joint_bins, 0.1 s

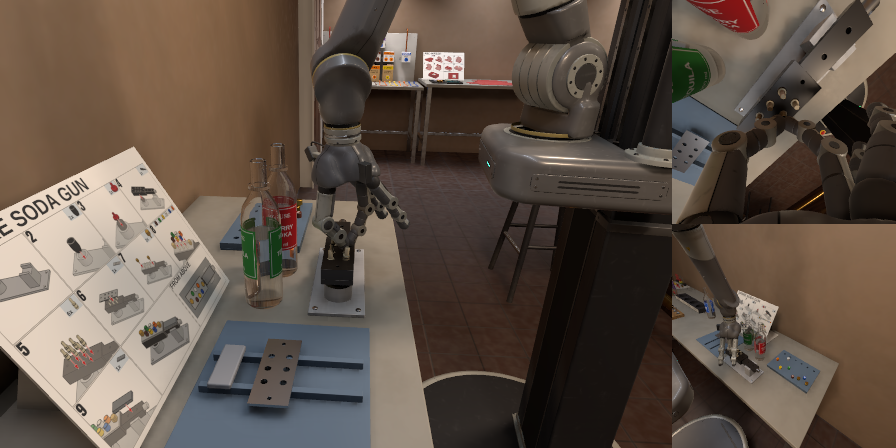R joints -26 24 -1 132 -11 33 152, 401 146 117, -6 -6 -100, -69 -72 8, 0, tips 0 -9 175, 30 111 167, 0 7 178, -30 112 167. Torso joints 762. Base. Camera 298 879 451, 15 -91 -39, -98 -17 2

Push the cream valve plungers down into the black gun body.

124 126 128 126 127 133 130 0 128 128 128 128 129 127 128 128 128 128 129 127 128 128 128 128
